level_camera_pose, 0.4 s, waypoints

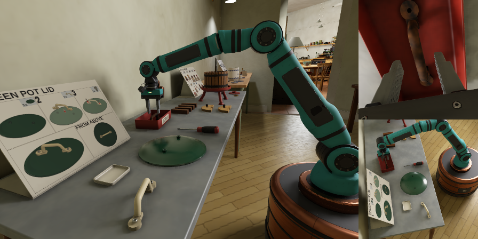R -153 250 1025, 0 100 0, -97 0 26, 44. Camera 319, -1 28 96, 100 5 0
R462562506500600500403500526044

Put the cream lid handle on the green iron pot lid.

R463554485500600500403500523044
